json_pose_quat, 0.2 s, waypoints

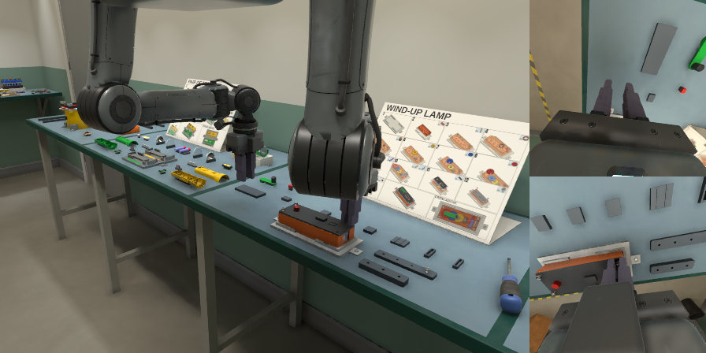R 337 -100 864, 0 0 -100, 0 -100 0, 8. L 313 223 892, 0 0 -100, 100 1 0, 23. Base. Camera -362 -514 1245, 67 66 -34, 70 -71 0
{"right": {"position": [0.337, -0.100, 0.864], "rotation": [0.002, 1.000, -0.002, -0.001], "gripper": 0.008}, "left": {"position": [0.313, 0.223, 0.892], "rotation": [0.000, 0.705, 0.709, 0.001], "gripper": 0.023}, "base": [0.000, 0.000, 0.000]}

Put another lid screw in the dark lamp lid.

{"right": {"position": [0.335, -0.101, 0.864], "gripper": 0.000}}
